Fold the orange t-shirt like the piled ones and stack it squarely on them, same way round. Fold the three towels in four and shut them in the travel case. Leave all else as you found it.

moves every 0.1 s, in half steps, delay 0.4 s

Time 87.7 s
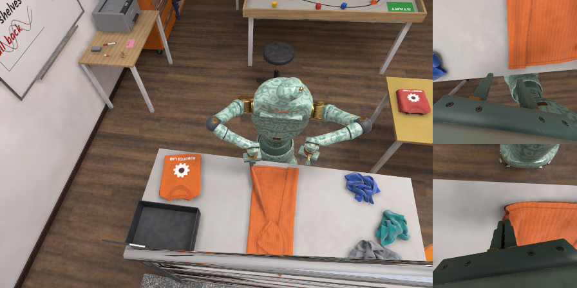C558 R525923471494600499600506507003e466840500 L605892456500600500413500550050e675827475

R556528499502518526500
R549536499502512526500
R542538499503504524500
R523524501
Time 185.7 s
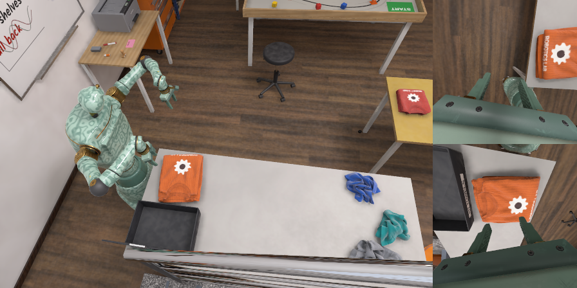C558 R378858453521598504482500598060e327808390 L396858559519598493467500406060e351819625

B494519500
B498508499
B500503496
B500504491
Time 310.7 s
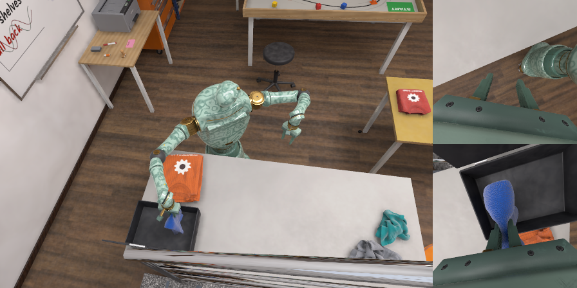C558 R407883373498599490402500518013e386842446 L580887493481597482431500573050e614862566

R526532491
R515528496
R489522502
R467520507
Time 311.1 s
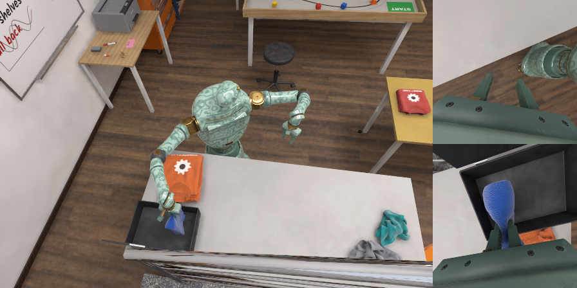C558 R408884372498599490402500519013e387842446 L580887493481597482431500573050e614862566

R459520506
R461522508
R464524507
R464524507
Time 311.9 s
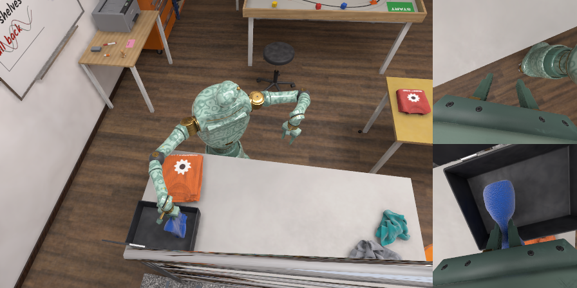C558 R402895372498599490402500519013e382848447 L580887493481597482431500573050e614862566

R467530507
R467532507499502497500
R467534507
R468534508498502496500
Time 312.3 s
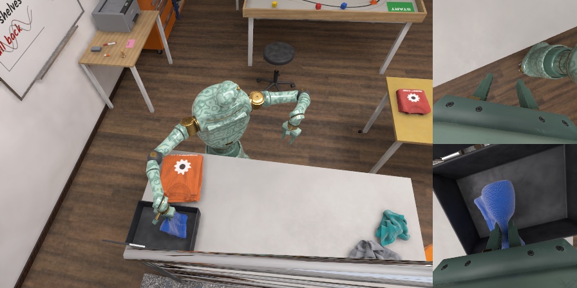C558 R395901374498599490402500519013e378851450 L580887493481597482431500573050e614862566

R468534508499502494500
R468532508
R467532507499500497500
R467534507498500496500
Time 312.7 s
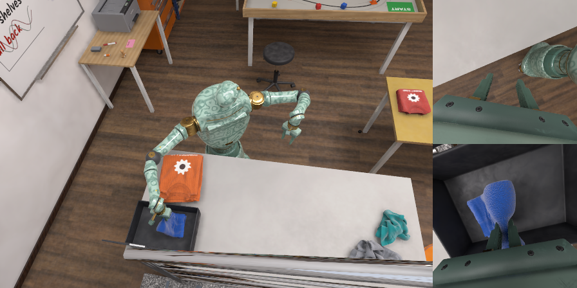C558 R388908375499599490402501519013e375854452 L580887493481597482431500573050e614862566

R468536508
R469538506499502497500
R469538506501502496500
R469538506499500494500
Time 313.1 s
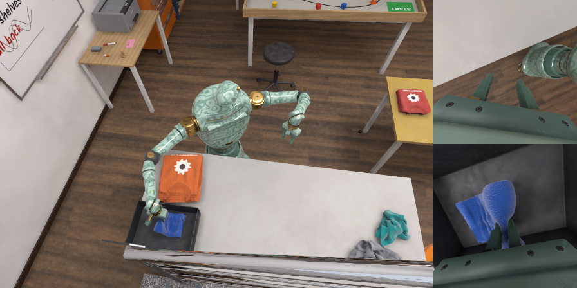C558 R381916376502599489402504518013e372857454 L580887493481597482431500573050e614862566

R468536508
R471534507499502497500
R479528505499502497500
R489524502
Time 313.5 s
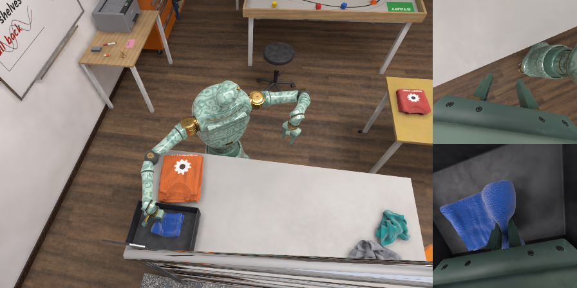C558 R375924377504599489402506519013e370860456 L580887493481597482431500573050e614862566

R489522502
R491518503
hold
R497508501
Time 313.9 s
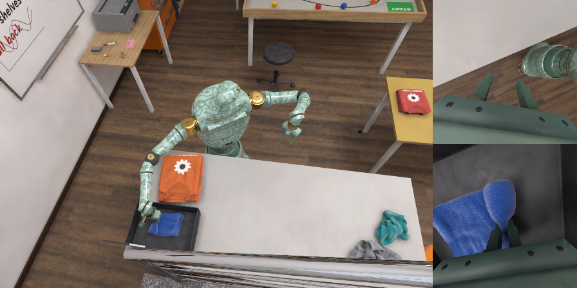C558 R369931379506599488402508518013e370863456 L580887493481597482431500573050e614862566

hold
hold
R494502501501498503527
R492500502501500506500
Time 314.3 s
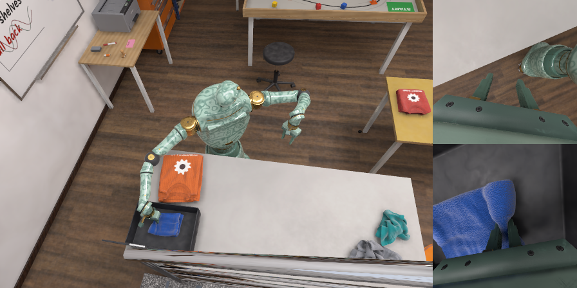C558 R367934379507599488402509519013e370864456 L580887493481597482431500573050e614862566

R489496502501500506500
R489492502501500506532
R489492502
R492496502501502503500
R492496502501502503500
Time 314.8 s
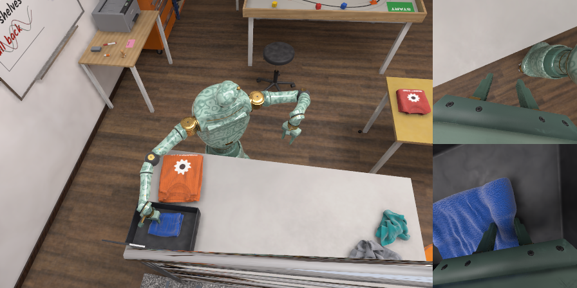C558 R366934379506599488402508518040e370864456 L580888493481597482431500573050e614862566

R492496502502500504500
R491496503501500506500
R492494502
R493478503
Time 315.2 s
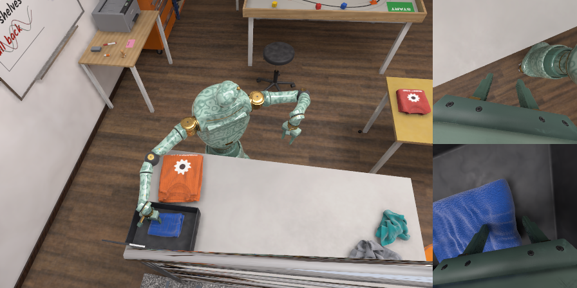C558 R364933379503599489402505519072e370864456 L580887493481597482431500573050e614862566

R499462502501500503500
R502454501
R502450501501500503500
R512442503
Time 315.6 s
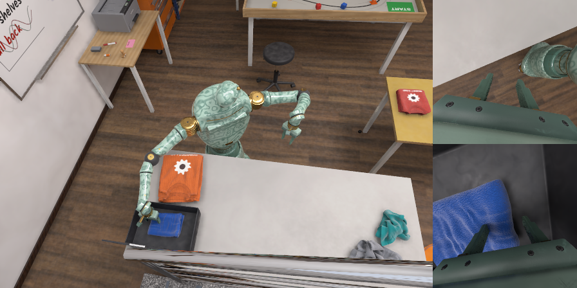C558 R363932380500599489402502519072e369863456 L580887493481597482431500573050e614862566

R523434506
R529428507
R529428507
R529430507
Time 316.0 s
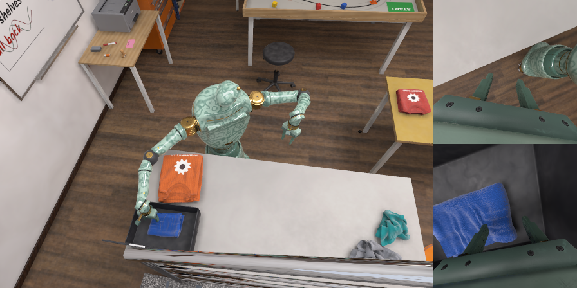C558 R363923380498599490402500519072e368860458 L580887493481597482431500573050e614862566

R533430508
R549434516
R568438524
R576440527
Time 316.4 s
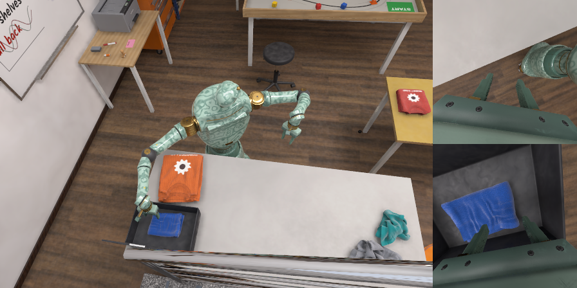C558 R368909381498599490402500519072e367856459 L580887493481597482431500573050e614862566

R571444526
R547466517
R517488507
hold
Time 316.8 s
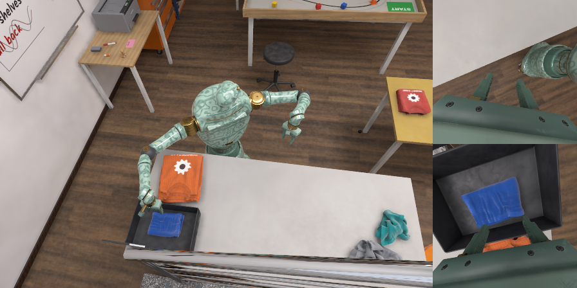C558 R378895384498599490402500519072e366853460 L580887493481597482431500573050e614862566

hold
R533496520498506496478 L497494498500488500510
R562490537494512494500 L494490494500476500500
R575488546493512493500 L493488493500470500500
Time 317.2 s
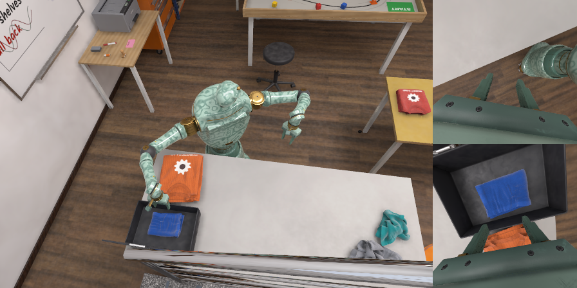C558 R388887388498599490402499519072e367850460 L580887493481597482431500573050e614862566

R575488546494512491500e489500512 L493488493501470498500
R575488546495512489500 L492490490501470498500
R575488546495514489500 L492488490500470500500
R575490546494514491500 L491490492502470501500
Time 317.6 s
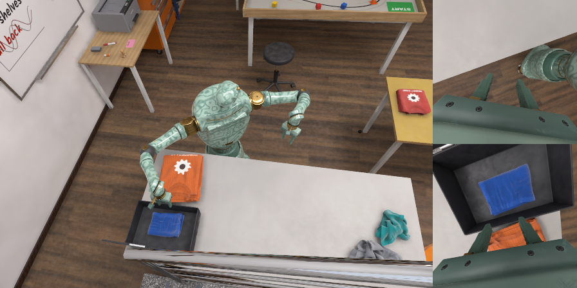C558 R394887391499599488403502523050e366851461 L579887492483597481425500567050e614862565

R576490544494512491500 L491488492502470501500
R578490545494512491500 L491488492500470500500
R578488545495512489500 L493488493501470498500
R575488546495512489500 L494488491501470498500
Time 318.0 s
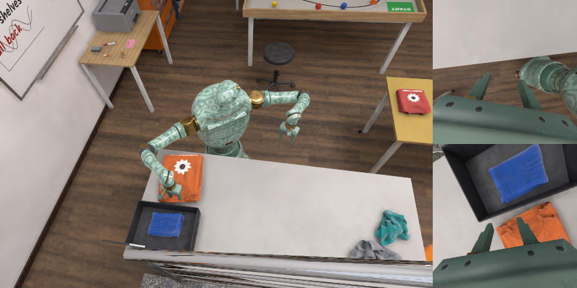C558 R410884400504599483405509531050e364851463 L578884490488597479413500549060e614860562

R575488546494512491500 L492488490500470500500
R576488544494512491500 L492488490500470500500
R576488544494512491500 L493488493500470500500
R576488544495512489500 L493488493502470501500
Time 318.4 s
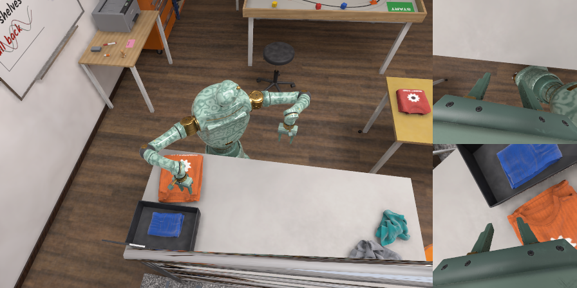C558 R426882410508597478409516539050e366851461 L576882488493597478404499528060e614858558

R575488546495512489500 L491488492502470501500
R575488546494512491500 L491488492500472500500
R575490546494512491500 L491488492501472498500
R576490544494512491500 L491488492501470498500
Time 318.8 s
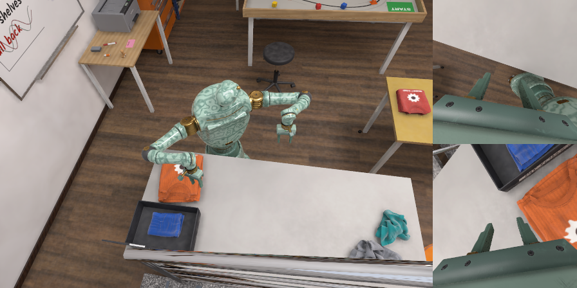C558 R442880419511596473415523546050e371849456 L575880486498597477400499506060e614855554

R575488543494512491500 L492488490500470500500
R574488545496512492500 L494490491500470500500
R570488542496512492500 L494490494500472500500
R544492527497508493500 L495492497500482500500
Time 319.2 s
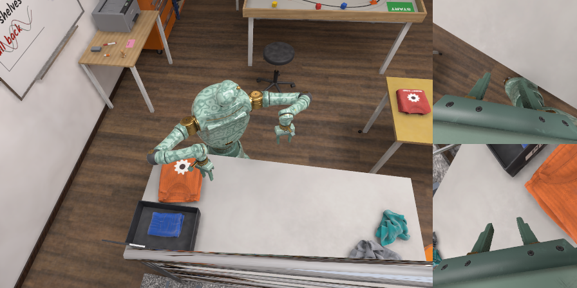C558 R458877428514593467421531553050e381846448 L573877484503598479401499484060e613851550

Re504466508 Le499494497
R499500502
hold
hold
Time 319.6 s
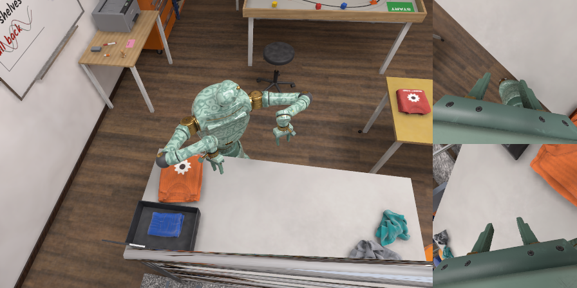C558 R474875437516591462428537558050e397842441 L572875482508598480407500463060e612846546

hold
hold
R500498500
R498498499
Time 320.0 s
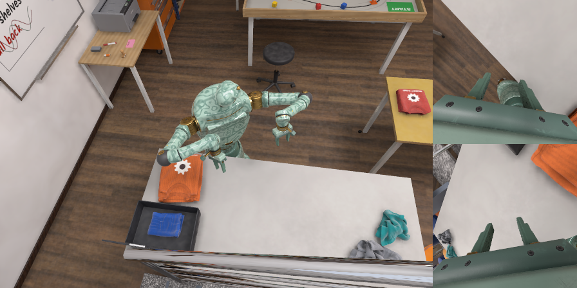C558 R476875439516591461429538559050e398838442 L571875482508598481408500460060e611846545

hold
hold
hold
B500501499
B501505498
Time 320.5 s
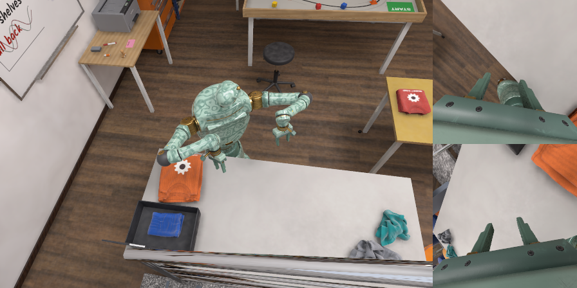C558 R476875438517591461429538559050e398838442 L571875482508598481408500461060e611846545

B503510496
L502500501 B505516494
B506521491
B508527489
B509532487
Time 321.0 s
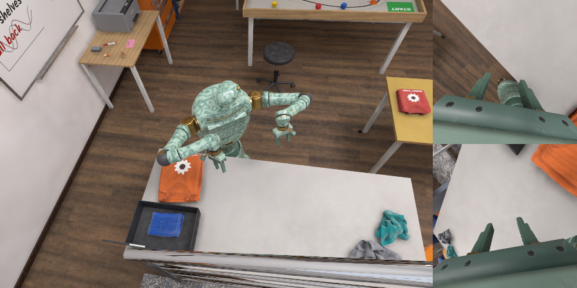C558 R476875438517591461429538559050e398838442 L572875482508598481408500461060e612846545

B511536485
B512541483
B514546481
R502498501 B515550479
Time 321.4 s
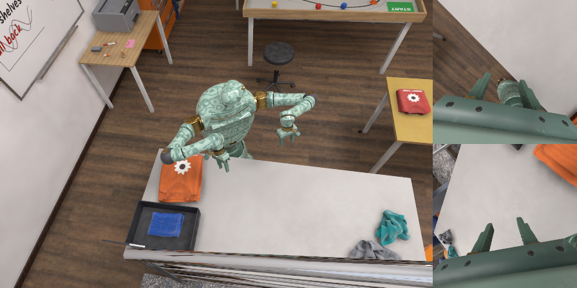C558 R482875439516591461431538561050e404838445 L579875481508598480407500463060e621846543

B516553478
B517557476
B518561475
B519564473
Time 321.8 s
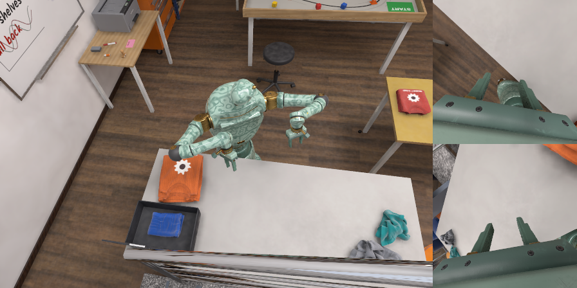C558 R494875441514591460434538564050e416838450 L592875477507598480405500468060e637846537

B520566473
B521568472
R500500500 B522570471
B522571470
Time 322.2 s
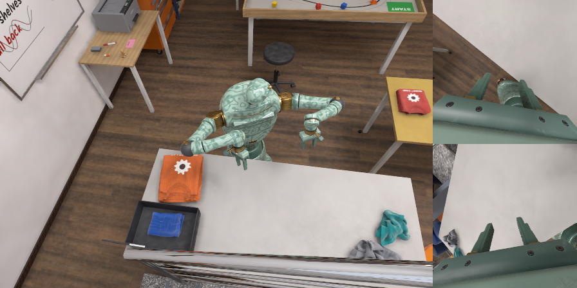C558 R510875442511591459438538569050e434838457 L611875472505598480403500474060e660846528

B522572470
B522573470
B523573469
B523573469
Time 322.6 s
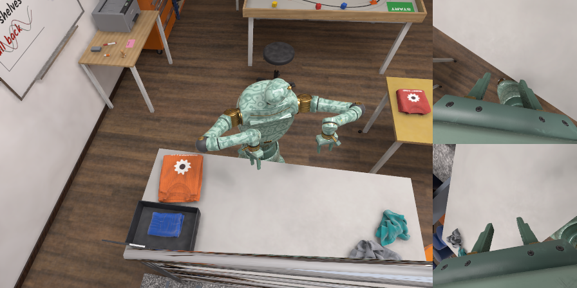C558 R531875442507591459444538574050e455838463 L634875463504598479402500482060e687846515

B522572470
B522571471
B521569471
B521568472
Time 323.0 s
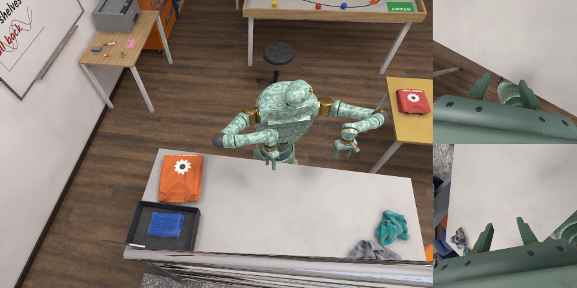C558 R552875440504591458451538578050e479838468 L657875452502598479400500491060e714846499

B520565473
B519563474
B518559475
B517556477
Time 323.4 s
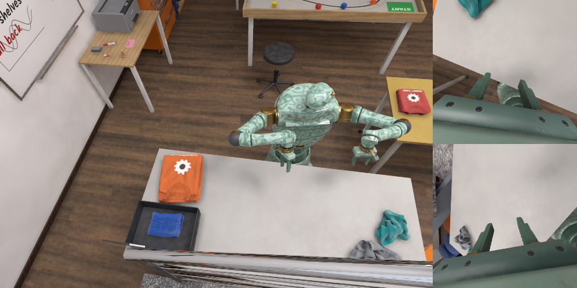C558 R573875436500591458458538582050e502838470 L678875439500598479400500500060e740846481

B516552478
B514549480
B513544482
B512540484
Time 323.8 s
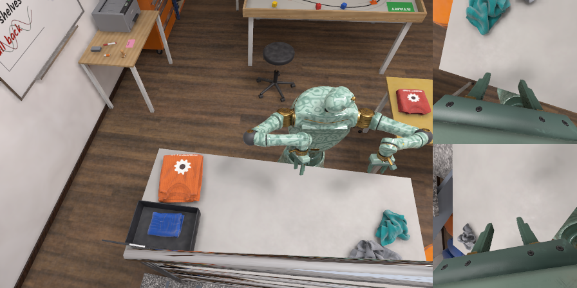C558 R591875431497591458465538585050e523838471 L696875426498598479400500508060e761846463

B510535485
B508530487
B507525490
B506520492
